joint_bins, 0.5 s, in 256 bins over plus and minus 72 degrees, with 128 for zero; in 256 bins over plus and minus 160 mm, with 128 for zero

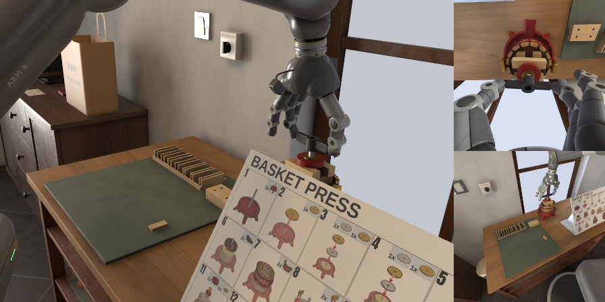R joints -6 38 20 65 -36 81 -108, 731 212 1031, 17 6 -98, -33 95 1, 90, tips 0 -61 176, 30 94 176, 0 53 178, -30 95 176. Torso joints 670. Base. Camera 345 -508 1316, 25 89 -38, 97 -26 3

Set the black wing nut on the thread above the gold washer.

121 124 129 128 125 138 128 201 128 116 128 128 147 117 128 138 128 128 145 118 128 128 128 128
